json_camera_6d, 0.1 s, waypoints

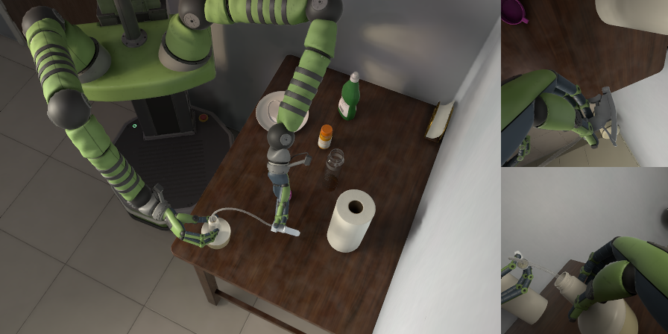R -115 179 1487, 96 4 26, 11 83 -54, 36, tips 15 14 148, 23 64 145, 6 65 144. L 77 164 1377, -18 92 -36, -14 -38 -91, 26, tips 15 -23 147, 24 -62 143, 5 -65 145. Camera 1487, -3 -49 -87
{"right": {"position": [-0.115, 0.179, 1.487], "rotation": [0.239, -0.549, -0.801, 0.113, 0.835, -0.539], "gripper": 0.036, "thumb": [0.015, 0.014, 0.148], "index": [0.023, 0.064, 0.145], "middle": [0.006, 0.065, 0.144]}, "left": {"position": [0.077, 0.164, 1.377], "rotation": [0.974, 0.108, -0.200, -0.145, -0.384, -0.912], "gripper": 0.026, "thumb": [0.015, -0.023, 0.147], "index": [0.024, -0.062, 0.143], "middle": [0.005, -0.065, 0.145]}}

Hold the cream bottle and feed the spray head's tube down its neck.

{"right": {"position": [-0.115, 0.179, 1.487], "rotation": [0.245, -0.545, -0.802, 0.122, 0.838, -0.532], "gripper": 0.022, "thumb": [0.018, 0.040, 0.148], "index": [0.020, 0.043, 0.137], "middle": [0.006, 0.055, 0.140]}, "left": {"position": [0.066, 0.183, 1.380], "rotation": [0.943, 0.140, -0.301, -0.230, -0.379, -0.896], "gripper": 0.012, "thumb": [0.017, -0.051, 0.145], "index": [0.021, -0.045, 0.137], "middle": [0.006, -0.052, 0.139]}}
